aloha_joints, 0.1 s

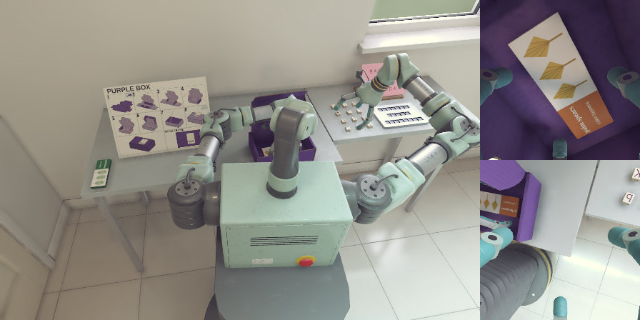R joints 98 63 -80 94 -111 104 -80, 530 -349 1020, 24 29 -93, -12 -94 -33, 110, tips 0 -63 146, 55 32 147, -55 32 147. L joints 82 -4 -87 71 -140 110 50, 529 -94 834, 9 2 -100, 98 18 9, 111, tips 0 63 147, 54 -32 146, -56 -33 146. Torso joints 301. Base. Camera -392 91 1724, 70 0 -72, -2 -100 -2
[1.424, -0.064, -1.517, 1.239, -2.444, 1.915, 0.865, 0.78, 0.000, 0.063, 0.147, 0.054, -0.032, 0.146, -0.056, -0.033, 0.146, 1.713, 1.108, -1.390, 1.646, -1.933, 1.815, -1.403, 0.77, 0.000, -0.063, 0.146, 0.055, 0.032, 0.147, -0.055, 0.032, 0.147, 0.301, 0.000, 0.000, 0.000]

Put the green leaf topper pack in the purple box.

[1.535, -0.044, -1.497, 1.344, -2.407, 2.004, 0.897, 0.78, 0.000, 0.064, 0.147, 0.054, -0.032, 0.146, -0.055, -0.031, 0.146, 1.713, 1.108, -1.390, 1.648, -1.933, 1.815, -1.402, 0.77, 0.000, -0.063, 0.146, 0.055, 0.032, 0.146, -0.054, 0.032, 0.147, 0.301, 0.000, 0.000, 0.000]
